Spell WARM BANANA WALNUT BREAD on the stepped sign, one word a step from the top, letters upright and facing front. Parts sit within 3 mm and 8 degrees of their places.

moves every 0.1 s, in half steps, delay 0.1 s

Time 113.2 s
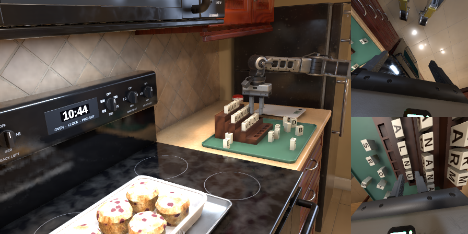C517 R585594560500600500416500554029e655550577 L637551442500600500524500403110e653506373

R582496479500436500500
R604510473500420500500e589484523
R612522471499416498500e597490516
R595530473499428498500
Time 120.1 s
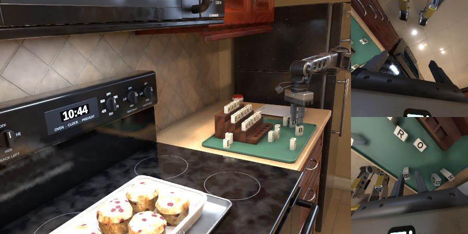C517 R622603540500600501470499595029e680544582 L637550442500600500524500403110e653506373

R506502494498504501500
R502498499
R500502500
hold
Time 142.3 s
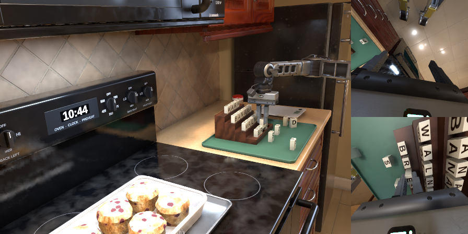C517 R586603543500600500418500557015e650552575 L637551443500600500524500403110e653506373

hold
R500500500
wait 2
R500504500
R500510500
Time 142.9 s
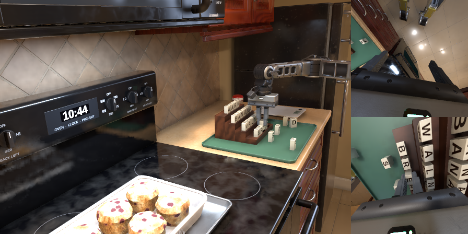C517 R586603543500600500418500557015e650552576 L637550443500600500524500403110e653506373

R500516500
R500518500
R500516500
R500510500
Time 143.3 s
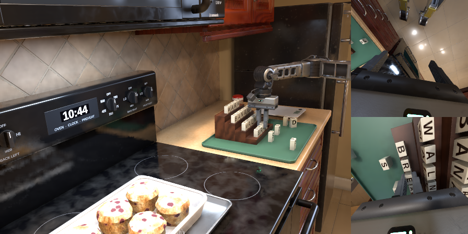C517 R586607544500600500418500557015e650553576 L637551443500600500524500403110e653506373

hold
hold
R500504500500498500511
hold
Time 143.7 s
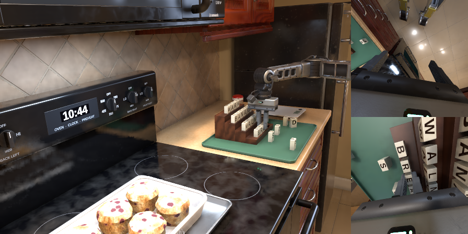C517 R586607544500600500418500557023e650553575 L637551442500600500524500403110e653506373

R500502500
hold
R500486500
R500466500
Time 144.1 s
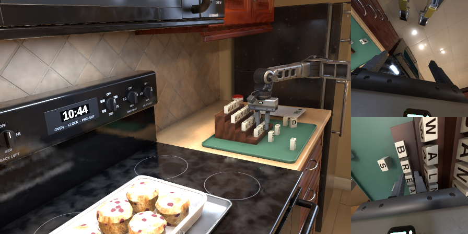C517 R586607544500600500418500557026e650553576 L637551443500600500524500403110e653506373

R505456497500504500500
R516460491500508500500
R534474487500518500500
R559490487500530500500
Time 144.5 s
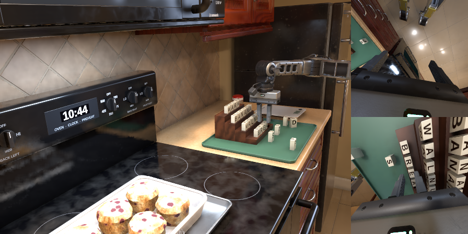C517 R589599542500600500422500562026e652551576 L637551442500600500524500403110e653506373

R583502501500540500500
R601510528500548500500
R605516551499554498500e623472522
R600518570499558498500e628476510
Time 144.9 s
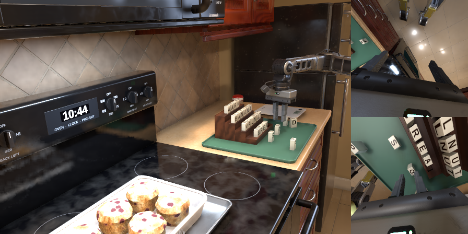C517 R609601547500600500447500585026e673546581 L637551443500600500524500403110e653506373

R584518574500554500500e616476498
R568514572500544500500
R549506557499534498500
R531500538499522498500
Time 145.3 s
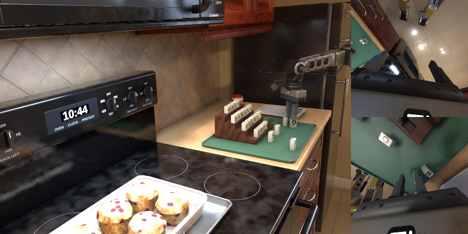C517 R624603561500600500479500598026e694541580 L637550442500600500524500403110e653506373

R516498521502512499500
R506496510
R499498503
R498504501
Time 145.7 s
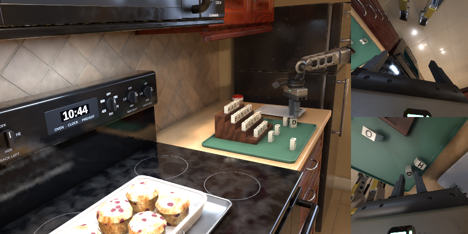C517 R626603564500600500484500599026e696540579 L637550442500600500524500403110e653506373

R500506500
hold
hold
hold
R499504498500502500500
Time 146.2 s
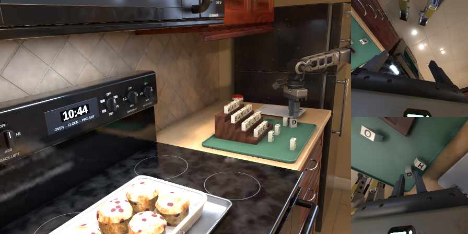C517 R626604564500600500484500599026e696540579 L637551443500600500524500403110e653506373

R499512498500504500500
R500526500500504500500
R500534500
R500528500
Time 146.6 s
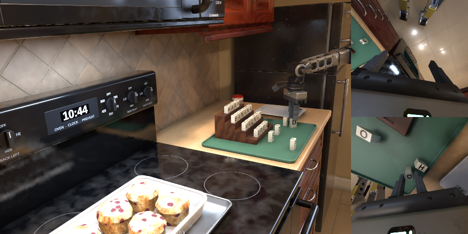C517 R626608564500600500486500599026e695540580 L637551443500600500524500403110e653506373

R500514500500500500474
R500504500
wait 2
R500498500
R500478500
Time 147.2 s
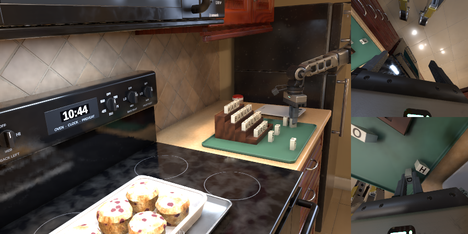C517 R626610564500600500486500599015e695540580 L637551443500600500524500403110e653506373

R497454499500498500500e509504500
R486442496500488500500e495510503
R467442491500474500500
R432458486500450500500
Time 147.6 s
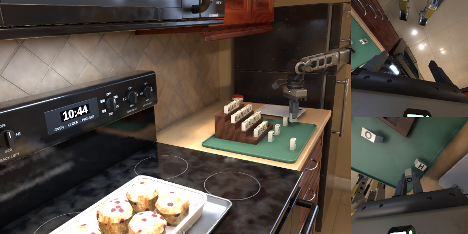C517 R624601563500600500480500598015e693541580 L637550442500600500524500403110e653505373

R403476479500430500500
R392494476500420500500
R395508477500420500500
R421518483500438500500
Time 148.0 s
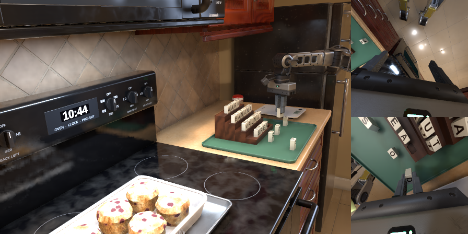C517 R605596559500600500435500576015e670546581 L637551443500600500524500403110e653506373

R450524489501462502500
R479526496501482502500
R495524499
R500518500
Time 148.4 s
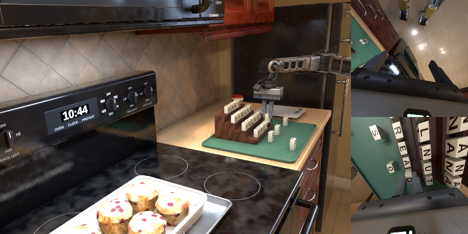C517 R595601557500600500418500557015e663548580 L637550443500600500524500403110e653506373

R500510500
R501504502
hold
hold
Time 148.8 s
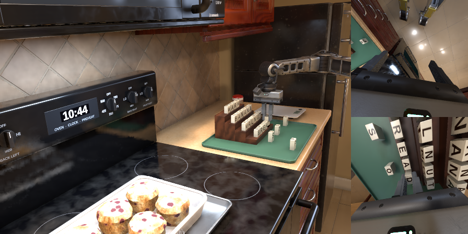C517 R595603557500600500418500557015e663548580 L637550443500600500524500403110e653506373

hold
R500504500
R500508500
R500516500
R500520500
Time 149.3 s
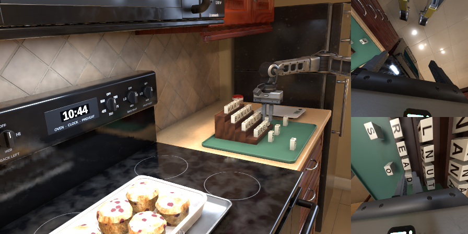C517 R595605557500600500418500557015e663548580 L637551443500600500524500403110e653506373

R500518500
R500510500
hold
hold
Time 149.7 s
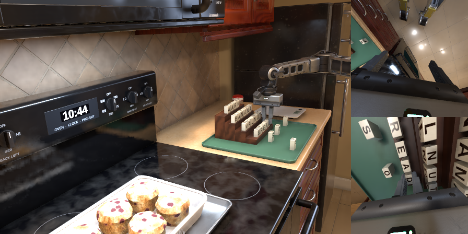C517 R595607557500600500418500557015e663548580 L637550442500600500524500403110e653506373

R500504500500500500513
hold
hold
hold
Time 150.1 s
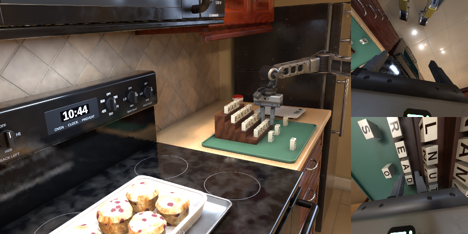C517 R595608557500600500418500557028e663548580 L637551443500600500524500403110e653506373

R500498500
R500490500
R500478500
R500462500
R502448499500500500512
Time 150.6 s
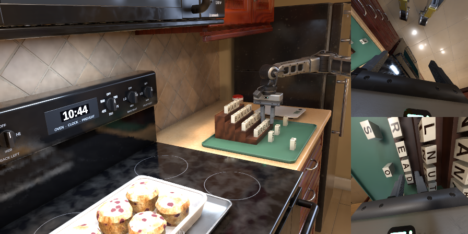C517 R595605557500600500418500557028e664548580 L637550443500600500524500403110e653506373

R508440493
R515434487500500500520
R531438478
R543446471
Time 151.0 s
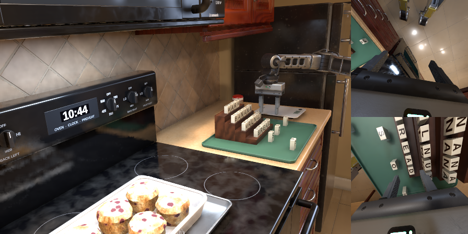C517 R598591555499600500418499557060e665547580 L637551443500600500524500403110e653506373

R555458464
R560468459e526502506
R556478461
R546488467
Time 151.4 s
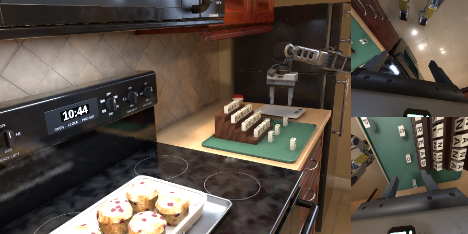C517 R609583547499600501418499557060e671547581 L637551442500600500524500403110e653506373

R533496477
R521498484
R509500492
hold
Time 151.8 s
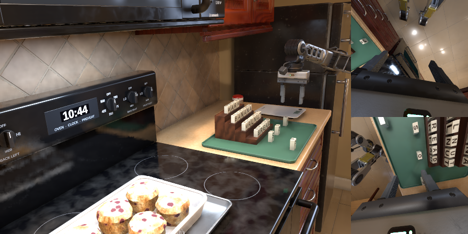C517 R616582543500600501418499557060e673546581 L637550443500600500524500403110e653506373

hold
hold
hold
hold
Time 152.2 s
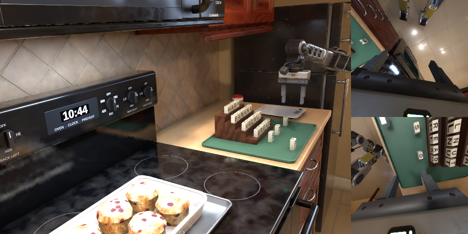C517 R616582543500600500418500557060e673546581 L637551443500600500524500403110e653506373

hold
hold
hold
hold
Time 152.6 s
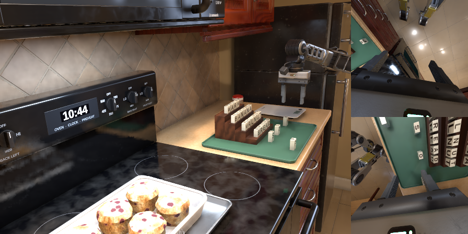C517 R616582543500600500418500557060e673546581 L637551443500600500524500403110e653506373

done
